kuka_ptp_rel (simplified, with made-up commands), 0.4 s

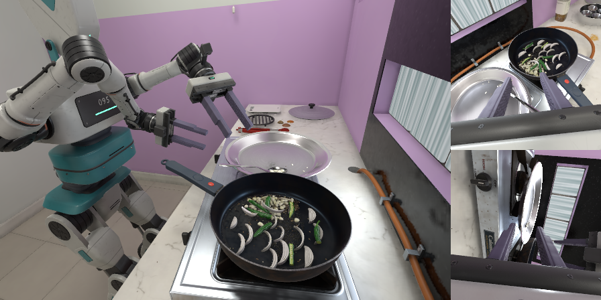R joints 123 -11 -120 121 -134 96 51, 480 34 173, 96 0 -26, 26 0 96, 45. L joints 109 15 -91 81 -102 55 39, 633 -80 268, 62 -45 -64, -59 -81 0, 61. Torso joints 319. Camera 772 -614 487, -28 85 -45, 96 28 -6

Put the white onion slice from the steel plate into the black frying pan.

END
